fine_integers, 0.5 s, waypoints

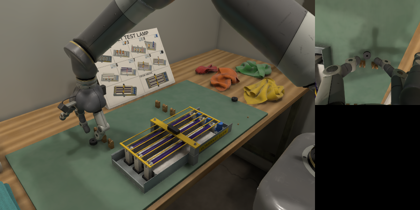R 705 155 66, 5 1 -100, 100 7 5, 38, tips 0 -32 176, 30 125 156, 0 30 178, -30 124 158. Base. Camera 82 494 565, 59 -63 -50, -72 -69 1
70522,15474,6648,21182,22774,574,3835,0,-3206,17565,3034,12526,15635,0,2959,17776,-3034,12402,15767,0,0,0

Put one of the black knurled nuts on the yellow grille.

70624,15602,5386,21404,22538,609,3909,0,-3262,17575,3034,12517,15685,0,2994,17785,-3034,12502,15700,0,0,1
